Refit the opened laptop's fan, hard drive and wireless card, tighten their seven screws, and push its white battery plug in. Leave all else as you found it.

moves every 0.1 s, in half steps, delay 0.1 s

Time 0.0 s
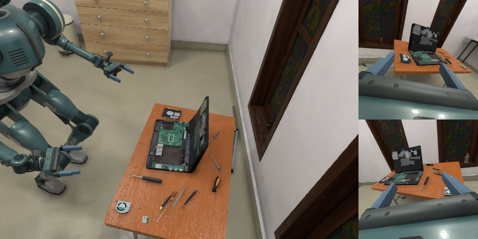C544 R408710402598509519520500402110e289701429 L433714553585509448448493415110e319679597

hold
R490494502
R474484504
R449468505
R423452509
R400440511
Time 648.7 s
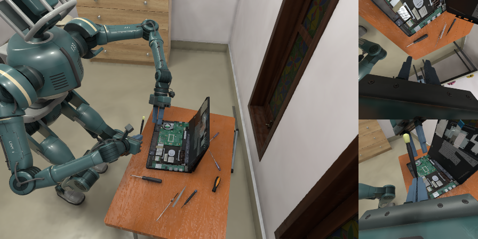C544 R467697428546536581589491454001e368696369 L486710453495580440547449428031e468643555

R533404403553552456500 L585592574529532423500e495514506
R533424379544562465500 L583590584536522431500e497520503
R528452363532568482500 L574588593546516444500e499522497
R522476356524568496500 L566586601552510453500e502524490
R512498373515560507500 L550566587548504467500e506518483
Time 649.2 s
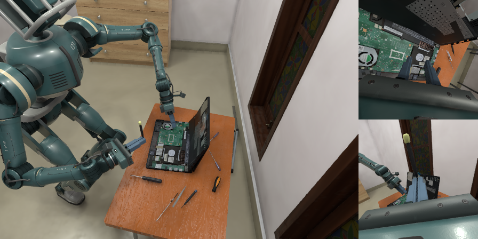C544 R475677399585489551551494414001e354703377 L507734475534586463496462408031e467647555

R502516389509550513500 L536554576541500477500e503520484
R496522403505544518500e465472466 L528542563535500485500
R489532414503538523500e478498501 L517534550528500491500
R481544421502534529500 L511522534520498494500
R475554420501534536500 L507514523515498496500
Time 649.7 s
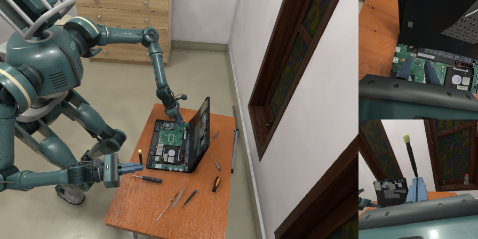C544 R474683372599502512512504401001e347701375 L515746492548587490490495401031e468651552

R460574420499532550500 L504510515
R439592422499528565500
R424594436500518572500
R419588456501510571500
R432568475501502555500 L500500500
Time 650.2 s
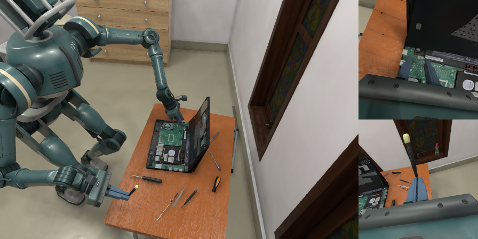C544 R460704353585552490487502401001e344700374 L516748494549587495491500400031e468652551

R451546491502498538500
R473524496501498522500
hold
hold
hold
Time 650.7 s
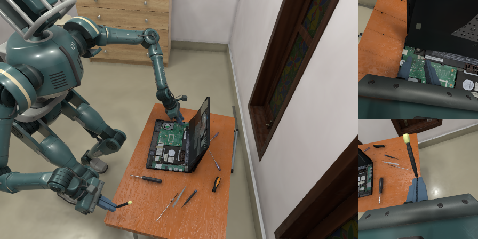C544 R451712351570571491487500401001e342697370 L516748494549587495491500400031e468652551

L505508498
L511516494
L518528490500502500500
L521534488
L520532489
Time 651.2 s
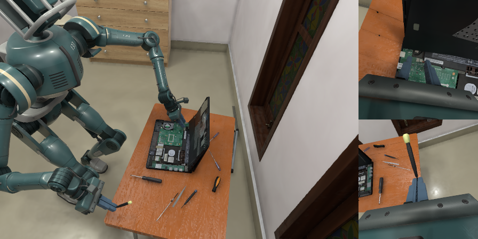C544 R451712351570571491488500401001e342697370 L519753493549587495490500400031e469655547

L515520491500502500500
L506510496
L503504499
hold
hold
L500502500
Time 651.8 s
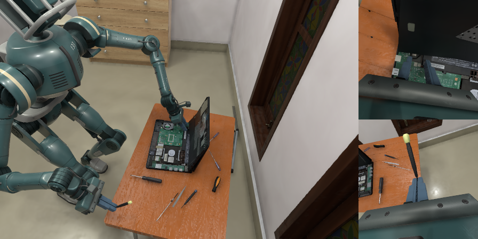C544 R451712351570571491488500401001e342697370 L521756491549587494489500401031e469657544

L499506502
L499508502
L500508500
L500506500
L500504500
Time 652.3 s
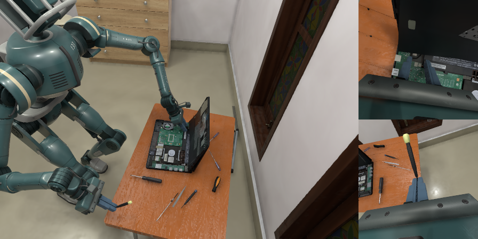C544 R451712351570571491488500401001e342697370 L521758492549587494489500401031e469658543

hold
hold
hold
L500498500500500500469
hold
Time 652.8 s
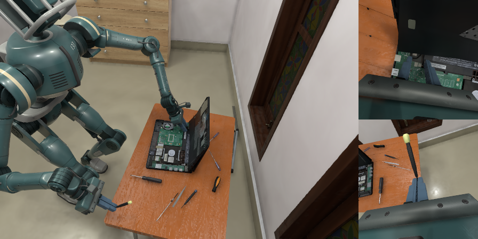C544 R451712351570571491488500401001e342697370 L521758492549587494489499401028e469658544

hold
hold
L499500497500500500500
hold
hold
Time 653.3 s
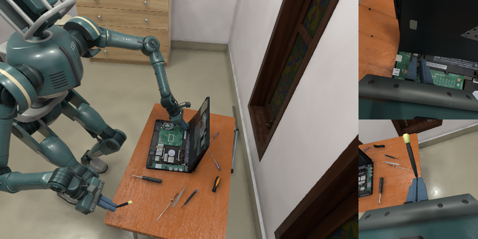C544 R451712351570571491488500401001e342697370 L521758492549587495490500401010e469658544

hold
hold
hold
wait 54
L500500496500500500515
hold
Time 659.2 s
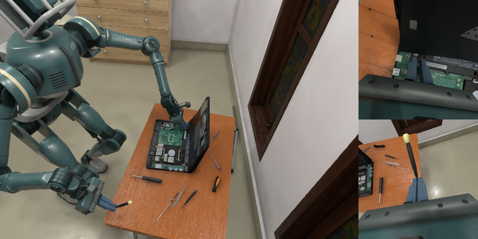C544 R451712351570571491488500401001e342697370 L521758492549587495490500401010e469658543

hold
hold
hold
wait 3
L500498500
L500494500
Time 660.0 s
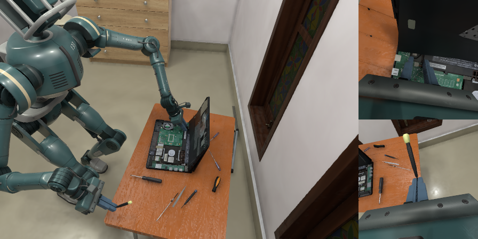C544 R451712351570571491488500401001e342697370 L521758492549587495490500401025e469658543

L497486501
L488472501
L482462501
L484462501
L485472500
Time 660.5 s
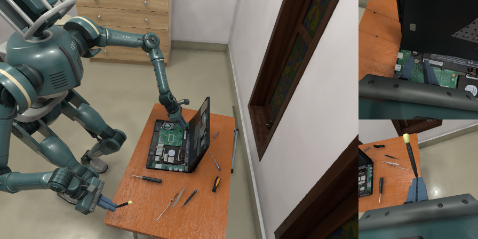C544 R451712351570571491488500401001e342697370 L518750492549587495490500401025e469654548

L493486501
hold
hold
R496496505508498488500
R491492509516496474500 L498500499
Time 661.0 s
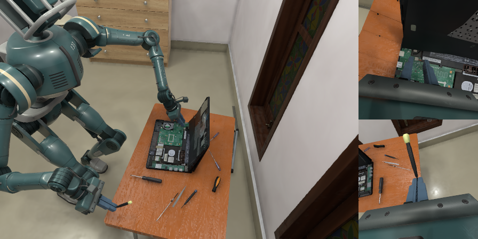C544 R451712351572569493488502401001e341698371 L517749492549587495490500401025e469653549

R485482513529494456500
R481472513539494439500
R476464500548502425500e450534585
R473462483552514420500e487552615
R471464463555530422500e527560633
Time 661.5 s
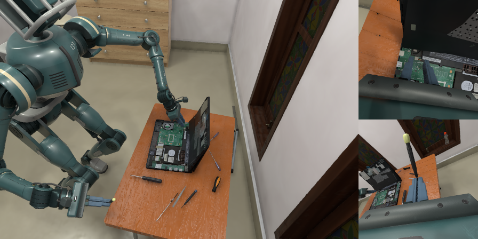C544 R445705352598519508499540409001e330705389 L517749492549587495490500401025e469653549

R471470447559542428500
R473486435563552439500
R473502424567560449500e564524604
R473522419569566465500e531510562
R473542419571568480500e504502526
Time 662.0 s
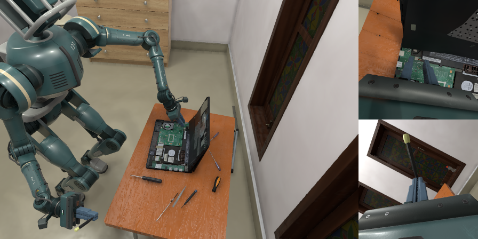C544 R438703334588479457494585447001e343713417 L517749492549587495490500401025e469653549

R477562430573564494500e488498492
R483572442575560504500e493498468
R486584458577556513500e515500458 L496492500
R489596471581552524500e545502455 L488480501
R495604491588544534500e571502451 L477458498497504501500
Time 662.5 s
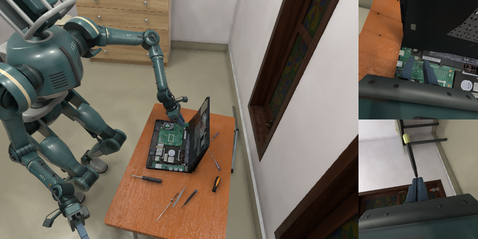C544 R433723320550529419478595520001e345713410 L516747492549587495490500401025e469652550

R500602509591534537500e592496448 L465440495493508501516e491462540
R509594528594522541500e609486444 L461420493488520497500
R518584541595514543500 L462404491483532490500
R528568550591506542500 L473396501485540480500
R531552552584500536500 L489394515490540469500
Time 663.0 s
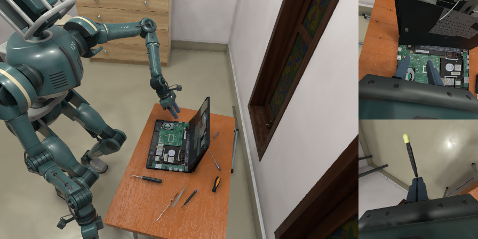C544 R437746328514593466461537584001e373708395 L507725491552582475469492405041e461641567

R526534545564498527500 L501416522499530469500
R519520531544498518500 L506442525504516473500
R510510518522498510500 L508470517505508485500
R504502506507498503500
R499502502502500501500 L502498501501500498500
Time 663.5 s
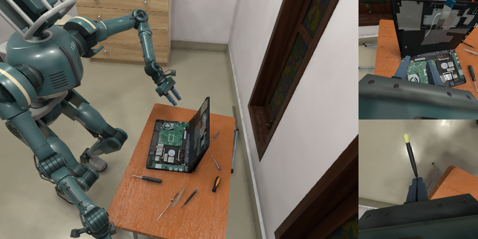C544 R442751335500600500456500590001e387700386 L508711496562571467454500411041e452638578

hold
R500500500
hold
B500500506
B500500518
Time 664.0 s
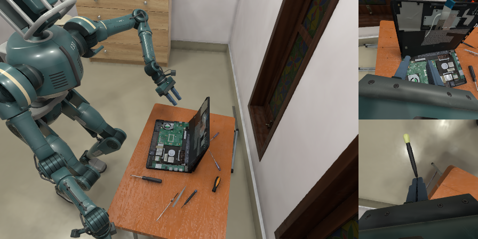C544 R442751335500600500456500590001e387700386 L508711496563571468454500411041e452638578

R500500500 B500501533
B500502547
B500502559
B500502568
B500502573
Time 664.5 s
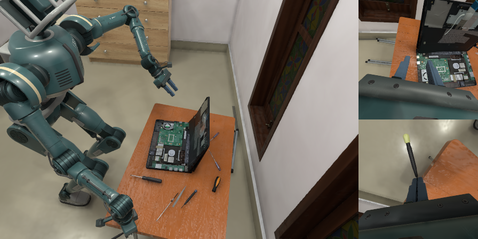C544 R466751352500600500441500581001e403700392 L502711522568571480471500404041e433638593

B500502575
B500502573
B500501568
B501501561
B501501550
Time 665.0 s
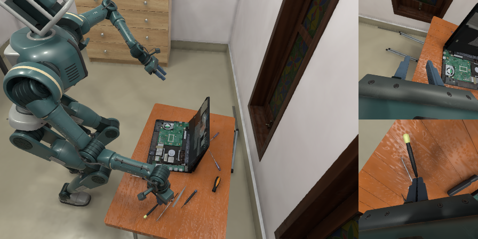C544 R495751383500600500422500563001e423700406 L486711557571571497496500400041e401638607

B500501536
B500501522
hold
hold
hold
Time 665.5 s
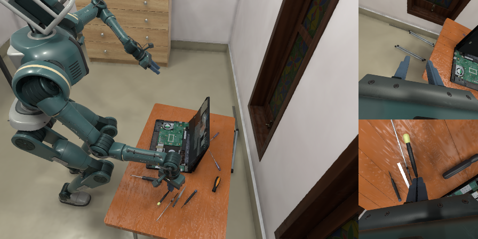C544 R501751393500600500418500557001e428700411 L480711565570571502503500400041e391638610

hold
hold
R499506497
R497516497
R494528493500502500500
R493534492
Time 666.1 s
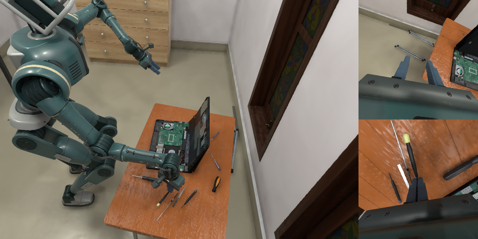C544 R501754392500600500418500557001e428700410 L480711565570571503503500400041e392638610

R492536490500502500500
R493532492
R496524494
R499516497
R500510500
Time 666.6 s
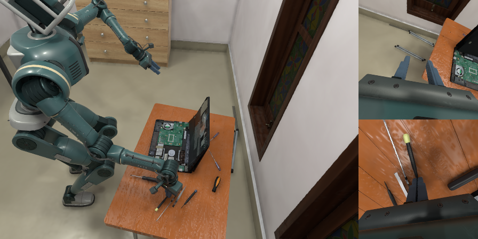C544 R499762390500600500419500558001e427700409 L480711565570571503503500400041e392638610

R500506500
hold
hold
R500502500500502500511
hold
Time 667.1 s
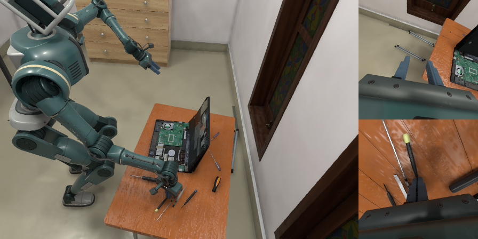C544 R499762390500600500419500558002e427700409 L480711565571571503503500400041e392638610

hold
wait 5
R500500500
R500496500
R500490500
R500472500
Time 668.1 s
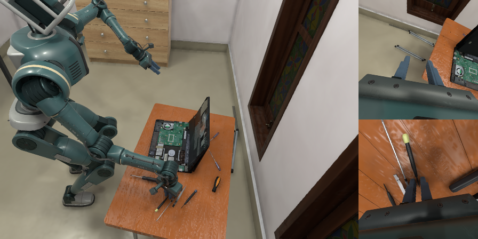C544 R499762390500600500419500559012e427700409 L480711565570571503503500400041e392638610

R500450500500500500518
R500426500
R500414500
R500424500
R500444500500498500500
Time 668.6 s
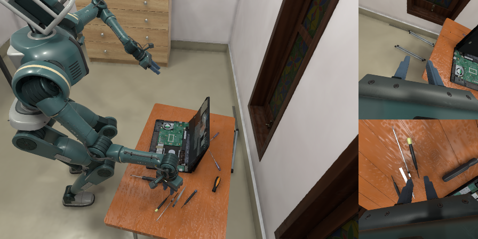C544 R499745390500600500419500559030e427700409 L480711565570571503503500400041e392638610

R499472502
R500490500
hold
hold
R500488500
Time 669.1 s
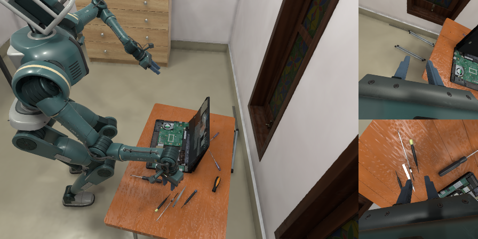C544 R499740390500600500419500558030e427700409 L480711565570571503503500400041e392638610

R502474501498498499500
R505460498496486494500
R509454495492472488510e495502496
R511456494485448480500
R517466497479428475500
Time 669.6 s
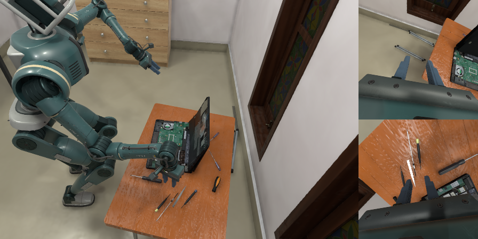C544 R501730390509599495409511541040e426700407 L480711565570571503503500400041e392638610

R519474502473412472500
R519476511469404472500
R514478522464402473500
R512476532462402474500e443510452
R506476545461402475500e446504451
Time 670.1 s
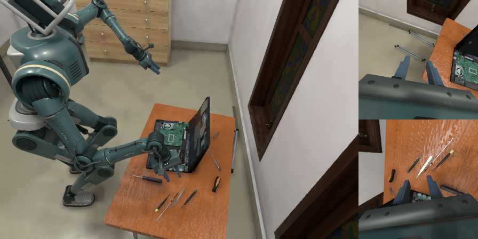C544 R505724393542590488417532455040e412704395 L480711565570571503503500400041e392638610

R500476553461402475500e448496445
R491476562458404476500e448488441
R485476570458406476500e453480439
R480478572462412476500e460476442
R477482569466422478500e473464435
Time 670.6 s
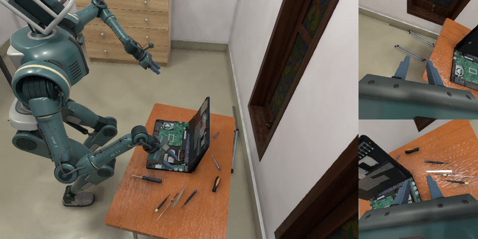C544 R502717410565576504489515402040e400700380 L480711565570571503503500400041e392638610

R479486554473442483500e488454435
R484490535483462490500e498456446
R493496516494480495500e501474470
Re499490488
R500500500
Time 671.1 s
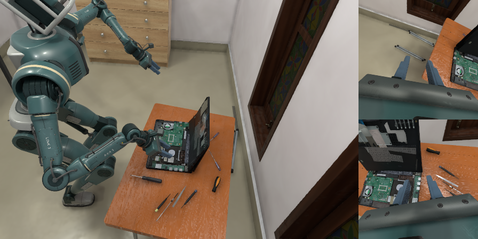C544 R498715418569571515521500402040e399692369 L480711565570571503503500400041e392638610

hold
hold
hold
hold
hold
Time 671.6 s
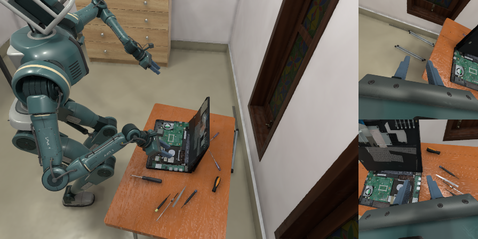C544 R498715418569571515521500402040e399692369 L480711565570571503503500400041e392638610

hold
hold
hold
hold
hold
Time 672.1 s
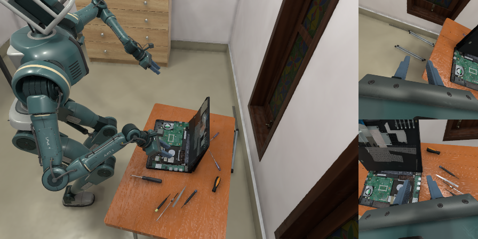C544 R498715418569571515521500402040e399692369 L480711565570571503503500400041e392638610

done
